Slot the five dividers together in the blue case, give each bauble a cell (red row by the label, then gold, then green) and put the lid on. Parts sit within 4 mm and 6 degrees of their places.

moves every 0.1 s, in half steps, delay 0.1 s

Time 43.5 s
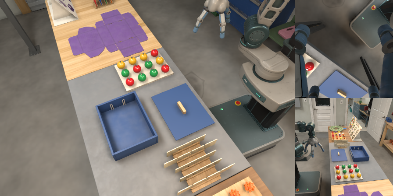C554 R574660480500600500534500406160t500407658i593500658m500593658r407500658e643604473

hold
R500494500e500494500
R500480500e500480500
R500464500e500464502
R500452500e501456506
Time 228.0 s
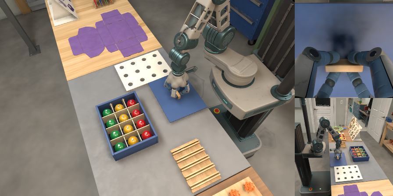C554 R526720420500600500461500408026t500477657i523500657m500522658r478500657e557593442

hold
Rt500517491m500475485r527500485
Rt500518491i475500486r527500484
Ri474500485m500474485r528500484
Rm500474484r528500483
Rt500519490i473500484m500473483r529500482
R498484500i472500484m500472483r530500482
R496456500t500520489i471501483m500472482r531500481e535490528
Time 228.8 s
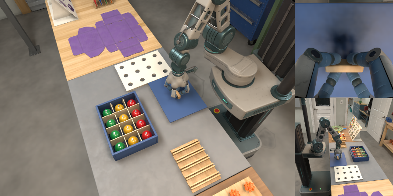C554 R526720420500600500461500408021t500479657i521500656m500520656r480500657e557594442

R489426495i471501482m500471482e552488540
R479404487t500521489i470501482r532501480e552486538
R461404475t500523487i467501479m500468479r535501477e528492521
R440420461i467501479r535501477
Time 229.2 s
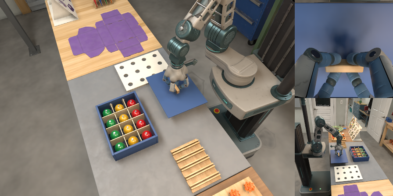C554 R522704418500600500461500408021t500479656i521500656m500520656r480500657e566591449

R424448448i468501479r535501477
R413476437i468501479r535501477
R407494432
R407500432
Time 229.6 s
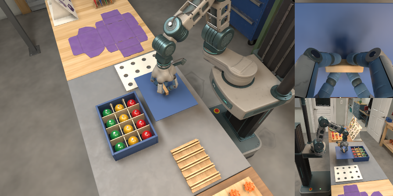C554 R506694407500600500461500408021t500480656i520500656m500520656r481500657e559592444

R407500432
R409500433500498502500
R409500433
R407498432i468501479r535501476
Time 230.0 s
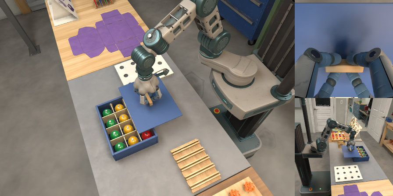C554 R486695393501600500462501407021t500480656i520500656m500520656r481500657e542598431

R407500432i468501479r535501476
R407506434i468501479r535501476e429554439
R418508442i468501479r535501476
R437508456i468501479r535501476
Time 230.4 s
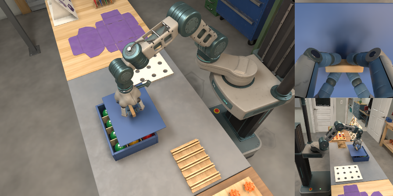C554 R467696379501600500462501407021t500480656i520500656m500520656r481500657e526607417

R459504471i468502479r535501476
R484502486i468502479r535502476
R496498498i468502479r535502476
Ri468502479r535502476
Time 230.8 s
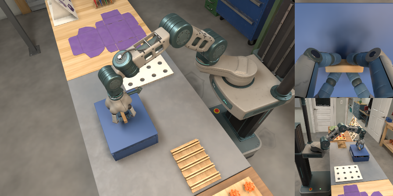C554 R459697374501600500462500407021t500480656i520500656m500520656r481500657e519613410

Ri468502479r535502476
R500500500i468502479m501468479r535502476
R500502502500500502500i468502480m501468479r535502476
R500504502i468502480m501468479r535502476
R500506502i468502480r535502476
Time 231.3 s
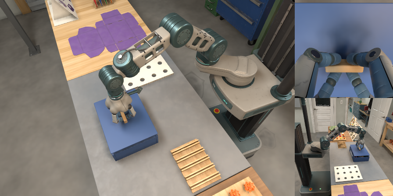C554 R459697374500600500462500407021t500480656i520500656m500520656r481500657e519613411

R500508500i468502480r535502476
R500510500i468502480r535502476
R500510500i468502480r535502476
R502510500i468502480r535502476
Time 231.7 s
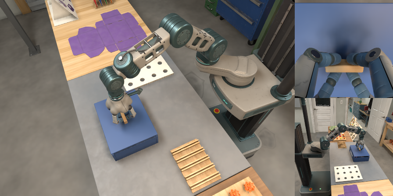C554 R459699374499600500462500407021t500480656i520500656m500520656r481500657e519614411

R500510500i468502480r535502476
R500510500i468502480m501468480r535502476
R500508500i468502480m501469480r535502476
R502506500i468502480m501469480r536502476
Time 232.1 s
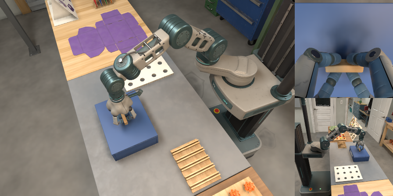C554 R459702374499600500462500407021t500480656i521500656m500520656r481500657e518615410

Ri468503480m501469480r536502476
Ri468503480m501469480r536502476
Ri468503480m501469480r536503475
Ri468503480m501469480r536503475
R500502500t500512494i483502491m501483491r520502489
R500500500t500499500i501500500m500499500r500500501
Rt500498500i502500500m500502500r498500500
Rt500496500i504500500m500504500r496500500
Rt500491500i509500500m500510500r490500499
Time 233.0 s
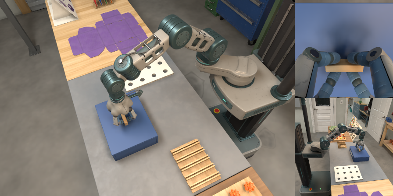C554 R459702374499600500462500407026t500477657i523500657m500522657r478500658e518615410

Rt500490500i510500500m500511500r488500499
Rt500493500i507500500r491500500
Rt500498500m500503500r497500500
R500488500t500489501i512500501m500512501r489500501
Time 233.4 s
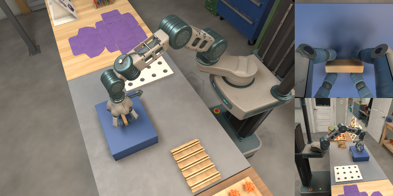C554 R459703374499600500462500407046t500467657i532500657m500532657r467500657e518615410

R500466500t500488501i512500501r488500501
R504442502m500510500
R510422503r495500500
R527422511
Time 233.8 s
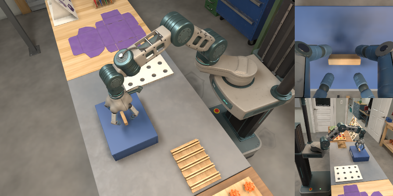C554 R460694375499600500462499407068t500456658i543500658m500543658r457500658e520612411

R552436522
R573456533
R582474536
R575486531
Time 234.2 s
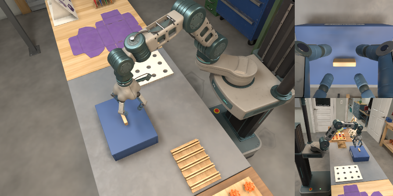C554 R471682380498600500462499407070t500455658i544500658m500544657r456500658e530603417

R557492525
R537496514
R515498506
hold
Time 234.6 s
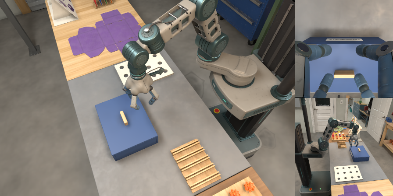C554 R482680384498600500462499407070t500455658i544500658m500544657r456500658e540597425

hold
R500500500
hold
hold
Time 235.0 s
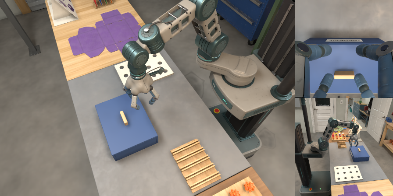C554 R482680384499600500462500407070t500455658i544500658m500544657r456500658e540597425

hold
hold
hold
hold
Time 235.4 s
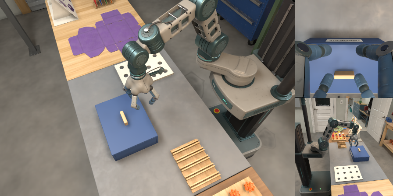C554 R482680384499600500462500407070t500455658i544500658m500544657r456500658e540597425

hold
hold
hold
hold
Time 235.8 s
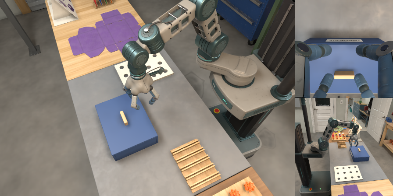C554 R482680384499600500462500407070t500455658i544500658m500544657r456500658e540597425

done
